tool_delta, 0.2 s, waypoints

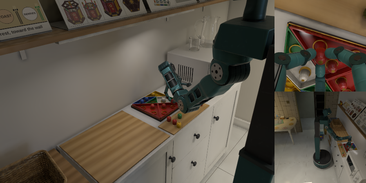R 198 703 1197, 0 100 0, -83 0 -55, 20, tips 0 -17 152, 16 9 152, -17 10 152. Base. Camera 1568, -2 47 88, 100 4 0

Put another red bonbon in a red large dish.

R499499513500500500485t500508496i490494495m511494495
